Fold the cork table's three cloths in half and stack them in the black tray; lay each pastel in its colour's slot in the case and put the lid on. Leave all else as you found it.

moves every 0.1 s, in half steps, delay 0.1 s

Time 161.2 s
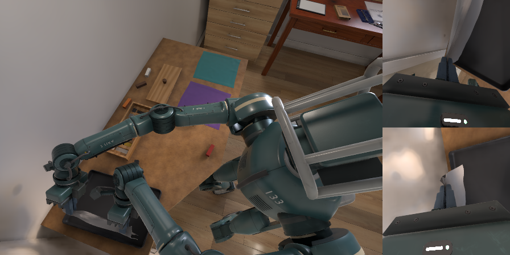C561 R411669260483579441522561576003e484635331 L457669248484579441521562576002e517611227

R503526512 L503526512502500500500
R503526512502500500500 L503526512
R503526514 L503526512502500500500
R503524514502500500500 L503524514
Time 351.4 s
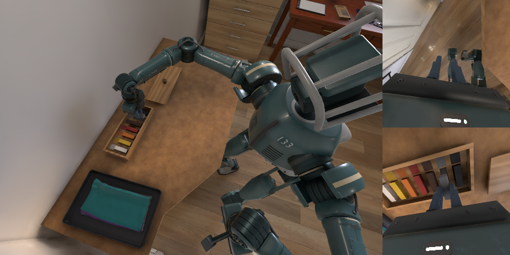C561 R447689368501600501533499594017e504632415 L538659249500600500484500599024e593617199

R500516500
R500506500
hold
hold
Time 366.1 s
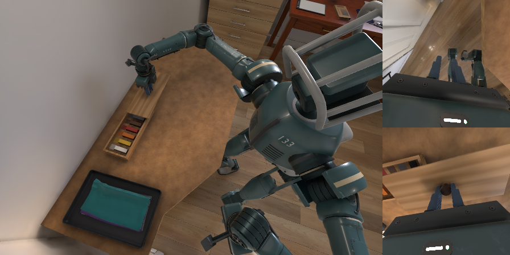C561 R457679394500600500530500595023e519629436 L538659249500600500484500599024e593616199

R472500443
R474500443
R474500443
R472500445500502502500
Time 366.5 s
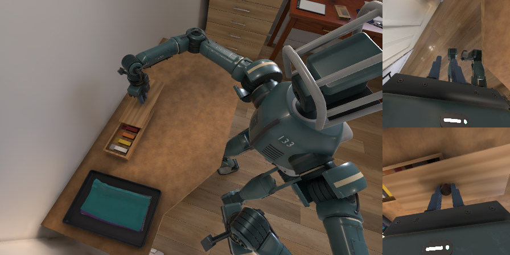C561 R451679381501600500531500595023e511628426 L538659249500600500484500599024e593616199

R472500445
R474500443
R474500443500502500500
R474500443
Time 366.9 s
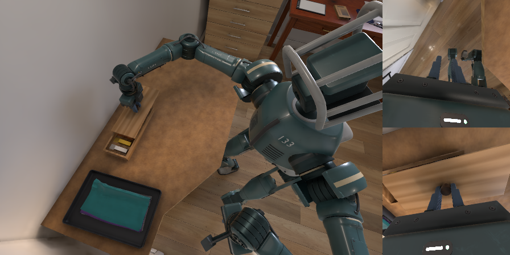C561 R445679368501600500532499595023e504628414 L538659249500600500484500599024e593616199

R473502441
R473504441
R477508448
R482512461
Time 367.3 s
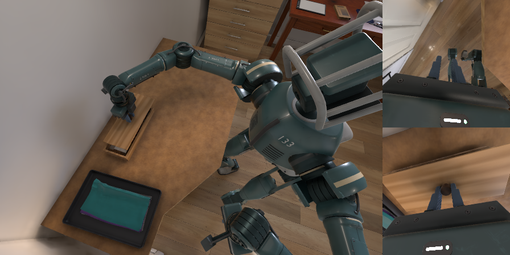C561 R440681356501600500533499595023e499628401 L537659249500600500484500599024e593616199

R490518476
R495520487
hold
R500502500
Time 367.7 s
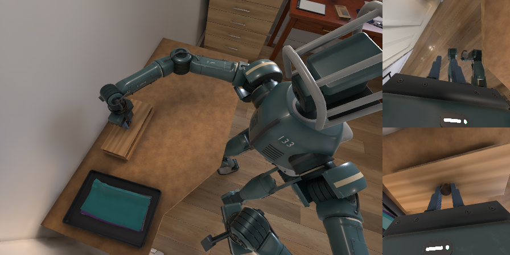C561 R438685352501600500532500595023e498630397 L537659249500600500484500599024e593616199

hold
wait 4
R500500500
R502502500
R504504499
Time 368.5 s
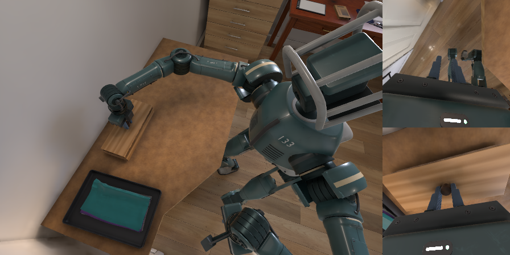C561 R438685352501600500533500595023e498630397 L538659249500600500484500599024e593616199

R502504500
R500504500
R500502500
R500502500
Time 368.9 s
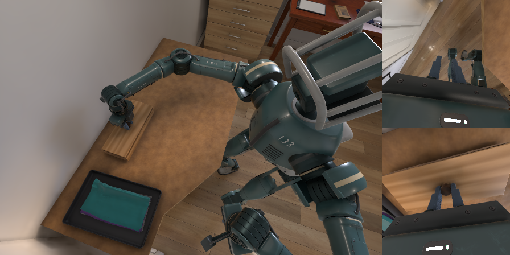C561 R439686352501600500533500595023e498631397 L537659249500600500484500599024e593616199

R500502500
R500504500
hold
R500502500
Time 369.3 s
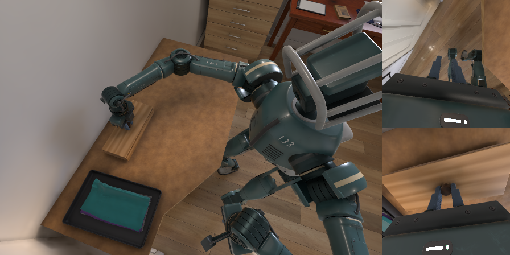C561 R439687352501600500532500595023e498631397 L538659249500600500484500599024e593616199

R500504500
R500504500
R500502500
R502502500
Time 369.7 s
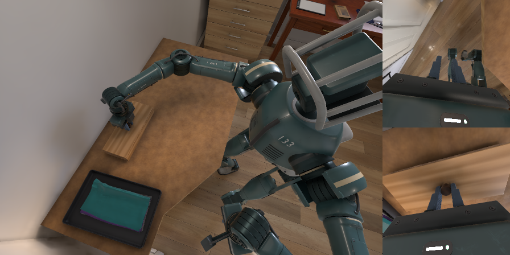C561 R438688352501600500532500595023e498632397 L538659249500600500484500599024e593616199

R502504500
R500504500
R500506500
R500508500
R500500500
hold
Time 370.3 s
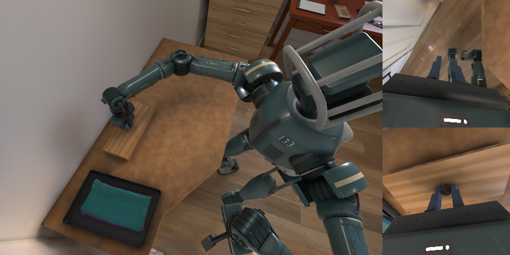C561 R439688352500600500533500595023e498632398 L538659249500600500484500599024e593616199

hold
hold
hold
hold
hold
hold
R500502500
R500504500
hold
R500506500
hold
R500508500
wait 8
R500506500500500500527
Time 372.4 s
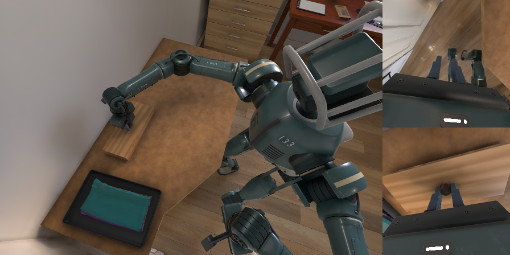C561 R439688352500600500533500595023e498632397 L538659249500600500484500599024e593616199

R500502500
R500498500
hold
hold
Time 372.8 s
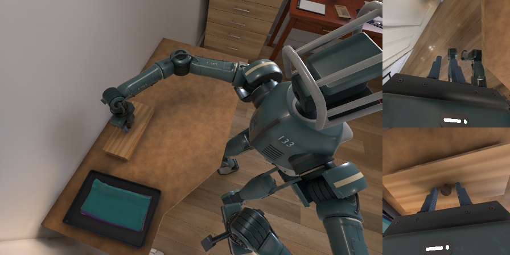C561 R439688352500600500533500595050e498632398 L538659249500600500484500599024e593616199

hold
hold
R500488500
R500472500500500500507
R500458500
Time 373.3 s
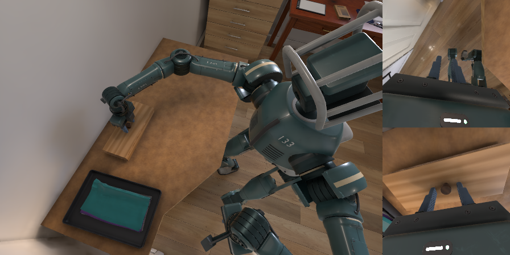C561 R439686352500600500533500595053e498631398 L538659249500600500484500599024e593616199

R502450501500500500520
R517446502
R534444504502500500523
R551448506
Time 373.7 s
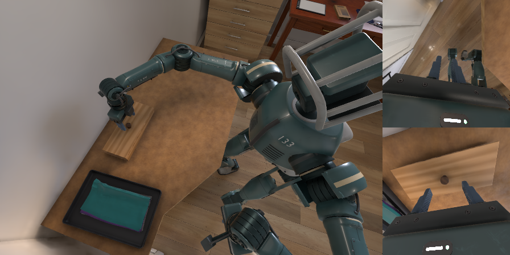C561 R442674353500600500532500595082e499626401 L538659249500600500484500599024e593616199

R560458508500500500510
R560468510
R560476510500500498503
R560478508
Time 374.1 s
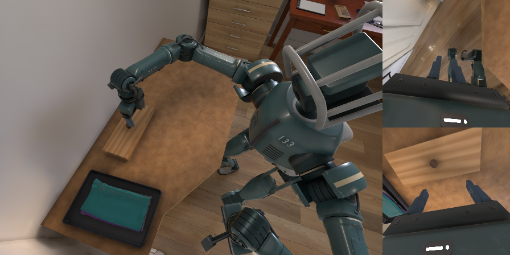C561 R456666355500600500532500595095e503623411 L538659249500600500484500599024e593616199

R562480510500500498504
R564482511
R566484511500500498503
R568484510e523492536
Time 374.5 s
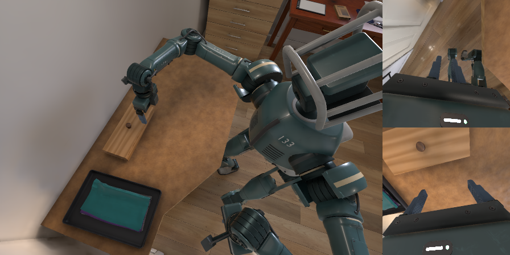C561 R470662357500600500532500595102e508622420 L538659249500600500484500599024e593616199

R569486512500500500504e525488535
R571488514e525496535
R573490513
R569494512
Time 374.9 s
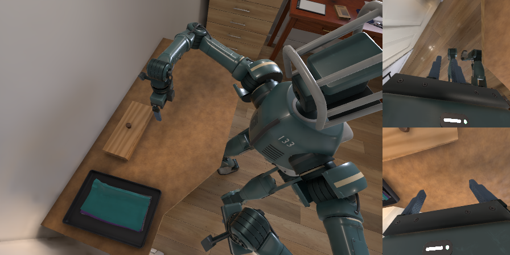C561 R486659360499600500532500595106e513621428 L538659249500600500484500599024e593616199

R562496512500500498504
R550496511
R535498508
R519500504
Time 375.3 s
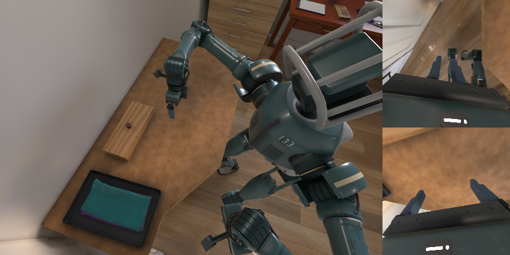C561 R497659362500600500532500595110e517622432 L538659249500600500484500599024e593616199

hold
hold
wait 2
L500500500500500500540
L500500500500500500540
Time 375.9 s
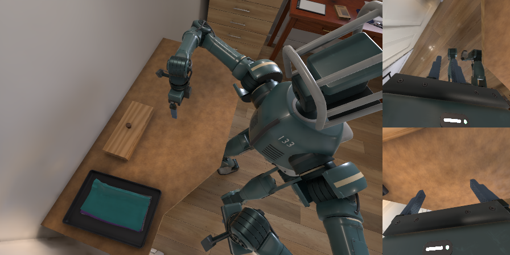C561 R497659362500600500532500595110e517622432 L538659249500600500484500599024e593616199

L500500500500500500540
L500500500500500500540
L500500500500500500540
L500500500500500500540
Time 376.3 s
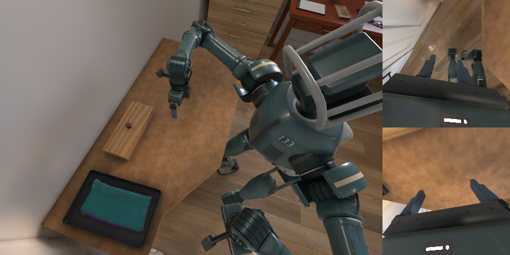C561 R497659362500600500532500595110e517622432 L538659249500600500484500599059e593616199

L500500500500500500540
L500500500500500500539
hold
hold
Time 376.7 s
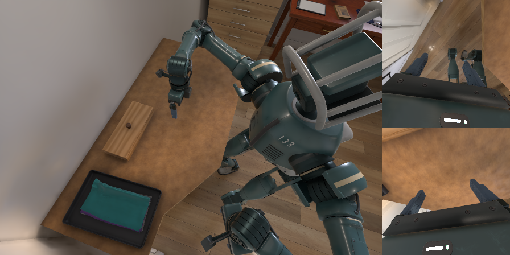C561 R497659362500600500532500595110e517622432 L538659249500600500484500599094e593616199

hold
hold
hold
hold
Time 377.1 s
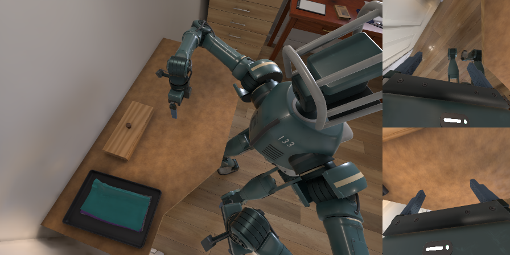C561 R497659362500600500532500595110e517622432 L538659249500600500484500599110e593616199

hold
hold
hold
hold
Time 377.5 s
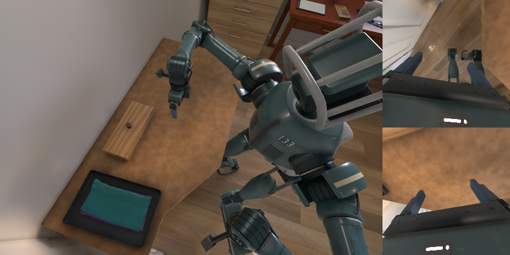C561 R497659362500600500532500595110e517622432 L538659249500600500484500599110e593616199

hold
hold
hold
hold
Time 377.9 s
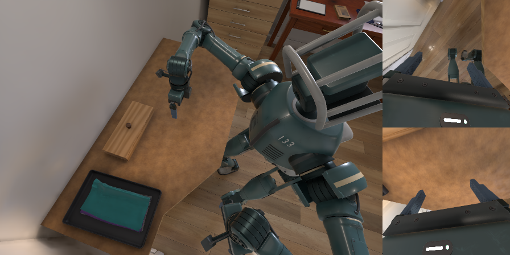C561 R497659362500600500532500595110e517622432 L538659249500600500484500599110e593616199

done
